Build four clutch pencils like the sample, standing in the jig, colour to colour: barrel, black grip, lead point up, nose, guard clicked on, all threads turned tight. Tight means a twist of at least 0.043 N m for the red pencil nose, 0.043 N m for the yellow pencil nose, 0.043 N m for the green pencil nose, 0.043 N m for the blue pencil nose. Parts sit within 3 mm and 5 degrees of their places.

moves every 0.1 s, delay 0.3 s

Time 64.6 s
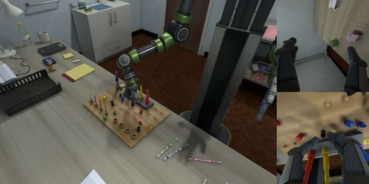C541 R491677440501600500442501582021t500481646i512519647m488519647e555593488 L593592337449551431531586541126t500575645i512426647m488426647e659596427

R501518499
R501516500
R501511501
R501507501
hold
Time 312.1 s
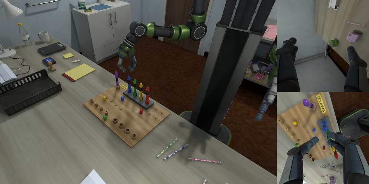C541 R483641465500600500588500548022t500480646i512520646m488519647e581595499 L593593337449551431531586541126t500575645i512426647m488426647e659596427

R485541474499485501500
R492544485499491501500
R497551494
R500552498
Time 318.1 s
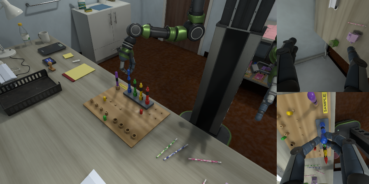C541 R484645467504600501570497571007t500487645i512513646m488511647e578596498 L593593337449551431531586541126t500575645i512426647m488426647e659596427

R502503501
R501505501
R501506501
R501506501
R501505500
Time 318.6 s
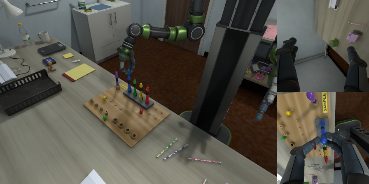C541 R485646468505600499571497571007t500487645i512513646m488511647e578596498 L593592337449551431531586541126t500575645i512426647m488426647e659596427

R501506500
R501506500
R501506501
R501506501
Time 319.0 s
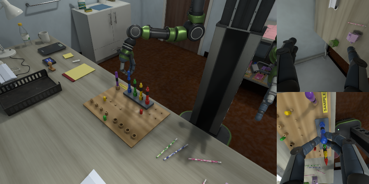C541 R485648468505600499571497571007t500487645i512513646m488511647e579596498 L593593337449551431531586541126t500575645i512426647m488426647e659596427

R501506501
R501506501
R501506501
R501505500
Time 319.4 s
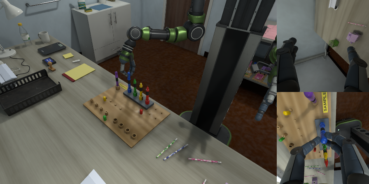C541 R485650468505600499571497571007t500487645i512513646m488511647e579596498 L593593337449551431531586541126t500575645i512426647m488426647e659596427

hold
Rt500506499m500493497
Rt500504499i500496499m500495498
R501500501m500495498
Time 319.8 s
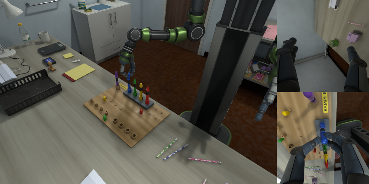C541 R485652468505600499571497571007t500488645i512513646m488511647e579596498 L593592337449551431531586541126t500575645i512426647m488426647e659596427

Rt500506498i500495499m500494498
Rt500503499i500497499m500497499
Rt500501500i500500499m500499500
Rt500498500i500502500m500502500
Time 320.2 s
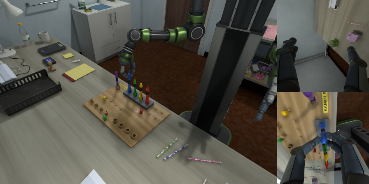C541 R485652468505600499571497571007t500487645i512513647m488510647e579596498 L593593337449551431531586541126t500575645i512426647m488426647e659596427

R501498501t500497500i500503500m500503500
R501494501t500496500i500504500m500504500
R500486501t500493500i500507500m500509500
R501481501t500495500i500505500m500507500
R501480500i500503500
R503484503500499501500
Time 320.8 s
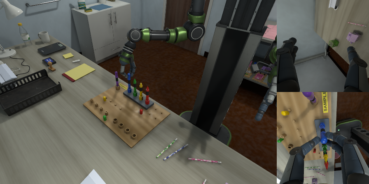C541 R485652468505600499571497571013t500484646i512516647m488513647e579596498 L593593337449551431531586541126t500575645i512426647m488426647e659596427

R507491507500498502500
R511496512500498503500
R514499514500497504500
R512500512500498504500
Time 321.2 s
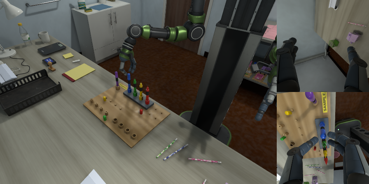C541 R485646468505600499571497571024t500479646i512520647m488520647e579596498 L593592337449551431531586541126t500575645i512426647m488426647e659596427

R508502507
R503503503
R501504501
R500504501
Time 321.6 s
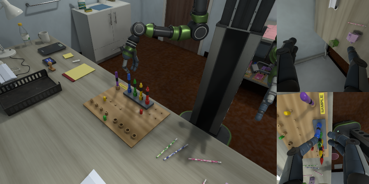C541 R489645472501600499568500573024t500479646i512520646m488520647e585595498 L593592337449551431531586541126t500575645i512426647m488426647e659596427

R501505501
R501506501
R502508501t500499500
R502510501
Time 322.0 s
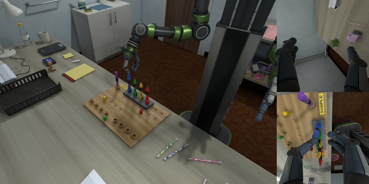C541 R489646472500600499568501573024t500479646i512520646m488520647e586595499 L593593337449551431531586541126t500575645i512426647m488426647e659596426

R502512501t500497501
Rt500495502
R502511502t500494503
Rt500492504
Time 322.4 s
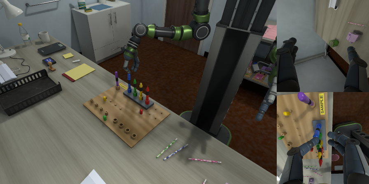C541 R489647472499600498568502573021t500482644i512520646m488520647e586595499 L593593337449551431531586541126t500575645i512426647m488426647e659596427

Rt500491504
Rt500490504
Rt500490504
R502512501t500489505
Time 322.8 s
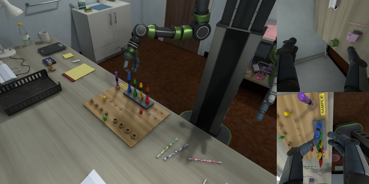C541 R489647472498600498568503573019t500484643i512520646m488520647e587595499 L593593337449551431530586541126t500575645i512426647m488426647e659596427

R503516501t500489505
R503517502
Rt500490504
hold
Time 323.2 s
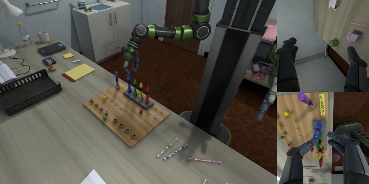C541 R489647472498600498568503573022t500481644i512520646m488520647e587595499 L593593337449551431530586541126t500575645i512426647m488426647e659596427

R503518502t500490504
Rt500490504
hold
R503514502
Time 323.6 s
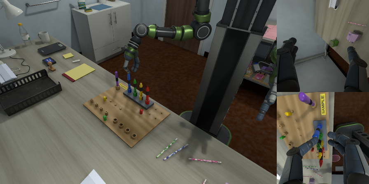C541 R489647472497600497568505573024t500479645i512520646m488520647e587595499 L594592337448551431530586541126t500575645i512426647m488426647e659596427

R502507501t500491504
R502501501
R501496501
R501495501t500496502
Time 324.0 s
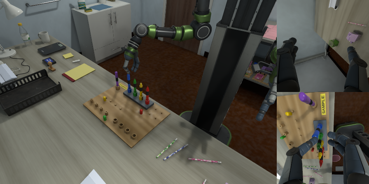C541 R489647472496600497568505573025t500478645i512520646m488520647e587595499 L594593337448551431530586541126t500575645i512426647m488426647e659596427

R500495500t500498501
Rt500502499
Rt500506497
Rt500507497
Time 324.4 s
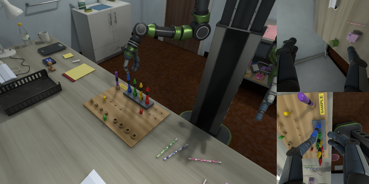C541 R489646473499600498568502573031t500472649i512520646m488520647e587595499 L593593337449551431531586541126t500575645i512426647m488426647e659596426

hold
hold
R500496501
R500488501
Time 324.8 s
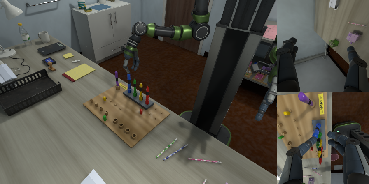C541 R489645472500600499568501573027t500476647i512520646m488520647e586595499 L593592337449551431531586541126t500575645i512426647m488426647e659596426

R494485498500498500500
R485489493500496500500
R471498486500493500500
R458507480500491500500t500502499i500499500m500498499
